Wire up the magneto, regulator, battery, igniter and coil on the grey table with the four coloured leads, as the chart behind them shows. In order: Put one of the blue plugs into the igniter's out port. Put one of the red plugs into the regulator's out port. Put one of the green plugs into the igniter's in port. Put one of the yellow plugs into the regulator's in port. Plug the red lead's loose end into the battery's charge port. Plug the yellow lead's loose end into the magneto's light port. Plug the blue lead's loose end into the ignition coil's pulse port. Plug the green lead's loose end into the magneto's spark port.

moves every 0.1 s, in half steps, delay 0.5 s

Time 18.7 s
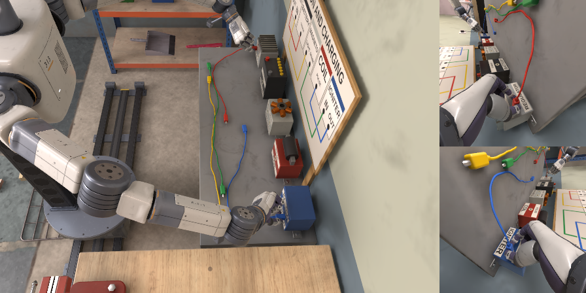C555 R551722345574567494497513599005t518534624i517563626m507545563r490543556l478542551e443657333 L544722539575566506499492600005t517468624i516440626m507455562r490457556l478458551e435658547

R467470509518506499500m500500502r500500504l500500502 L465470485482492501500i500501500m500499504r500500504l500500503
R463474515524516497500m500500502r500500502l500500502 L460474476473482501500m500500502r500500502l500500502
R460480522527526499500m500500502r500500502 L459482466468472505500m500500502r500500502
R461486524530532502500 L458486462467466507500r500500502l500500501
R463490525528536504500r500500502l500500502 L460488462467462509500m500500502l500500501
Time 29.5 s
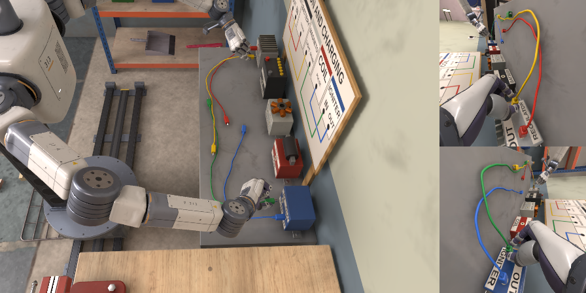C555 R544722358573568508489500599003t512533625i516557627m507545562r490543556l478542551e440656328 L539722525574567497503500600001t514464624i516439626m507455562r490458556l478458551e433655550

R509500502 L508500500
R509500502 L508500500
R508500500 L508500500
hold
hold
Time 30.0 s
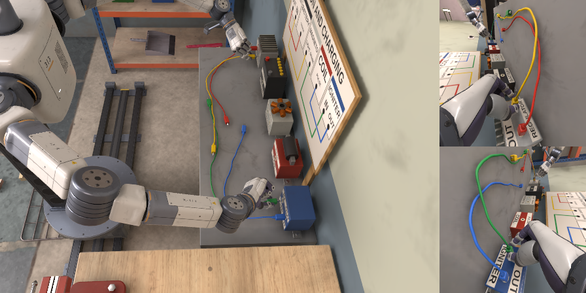C555 R546723358573568501499500600003t511533625i516557627m507545562r490543556l478542551e440655328 L540723526574567497503500600001t514464624i516439626m507455562r490458556l478458551e434656549

hold
hold
hold
R505500503t503520493i503480492m500500501 L506500500t503479492i504524491r500499500
R511500503t504529489i505471487r500500501l501499501 L511500501t503474489i505528487
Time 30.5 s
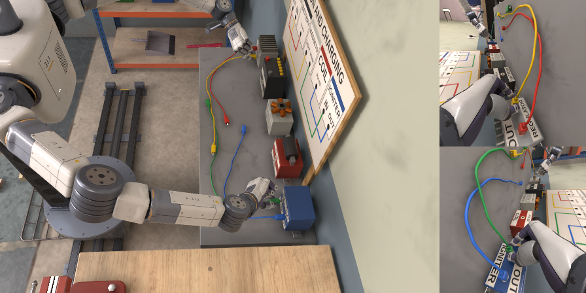C555 R548723359573568501499500600003t511533625i516557627m507545562r490543556l478542551e441656329 L542723526574567497503500600001t515464624i516440626m507455562r490458556l478458551e435657547

R513500502t505533486i506467484l501499500 L515502500t503473488
R515502502t506534486 L517504501i504528486
R520504503r500500499 L518504499i504528487
R522504504l500501500 L521502500
R524502504 L525504501
R526504505 L527508501
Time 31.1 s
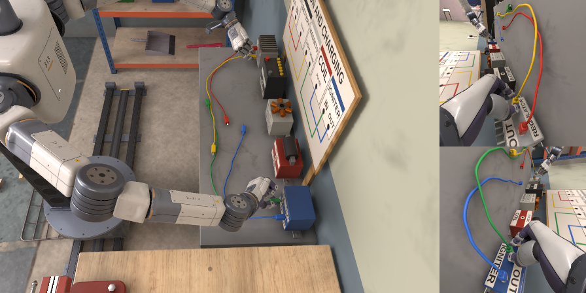C555 R548723359573568501499500600003t510533625i516556627m507545563r490543556l478542551e442656331 L542722526574567497503500600001t515464624i517440626m507455562r490457556l478458551e436658546

R526506503t510534486m500500499
hold
hold
R514508504
R505508505
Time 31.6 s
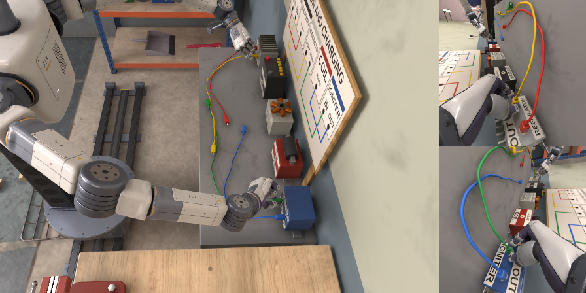C555 R549722359573568501499500600002t508533625i517554626m507545563r490543556l478542551e444658333 L545722526574567497504500600001t517464624i516440626m507455562r490457556l478458551e439661542

R507508509
R508508512 L518506503
R512508513
R518506513
R520506513
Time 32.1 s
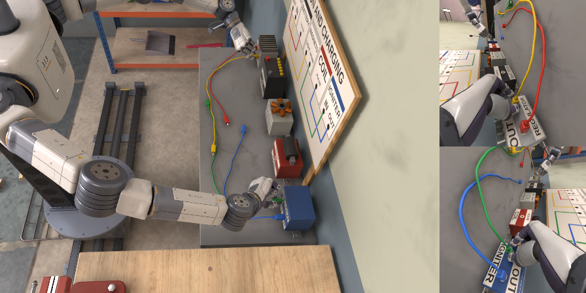C555 R549722359573568501499500600002t509532625i517554626m507545562r490543556l478542551e443657332 L545722526574567497504500600001t517463624i516440626m507455562r490457556l478458551e439660542

R522506510
R519508507
Rt504535485i506469484
hold
hold
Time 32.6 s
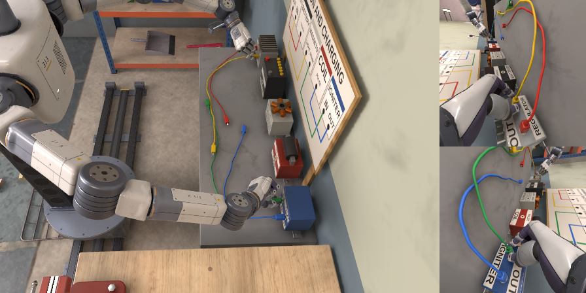C555 R550722360574568500500500600003t512532626i517555626m507545562r490543556l478542551e444657333 L545722526574567497504500600001t517463624i516440626m507455562r490457556l478458551e439661542

R507506502t501519495i502484494 L508504500t500486495i502515494
R499502498t500501500i500501500 L498500499t500501500i500501500
R498500499t500498500i500502500 L498500499t500502500i500498500
Rt501496500i500504500 L498500499t501504500i500496500
Rt501492499i499510499m500500502r500499502l500499501 Lt500507500i500494499m500500502r500501502l500501501
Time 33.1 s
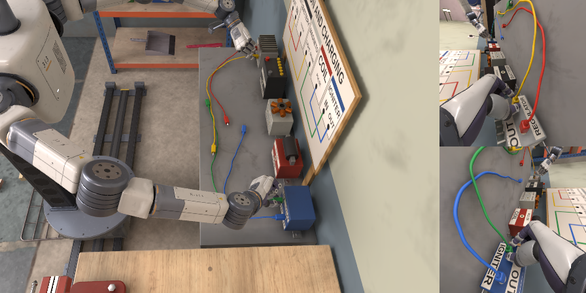C555 R550722360573568500499500600004t513531626i516554626m507545562r490543556l478542551e444658334 L545722526574567497504500600001t517463624i516440626m507455562r490457556l478458551e439661542

R498498501t502492499i499513498m500497504r500497503l501498505 L498498501t499507500i499495499m500501506r500500504l501502505
R491484505504498499500t502498499i499509499m500500505r500498506l500499503 L492490500498502501500t498505500i499498500r500501504l500501504
R480468510508498498500t502502500i500502500m500498506r500499504l501498505 L485478498496502499500m499500506r500502506l501502504
R465456523516504499500t501504499m499500506l500499504 L476468496491500496500m499500506r500502505l501501504
R457456537525514501500i500498500m499500506r500500502 L471464494488496495500m500500502r500501504l501501504
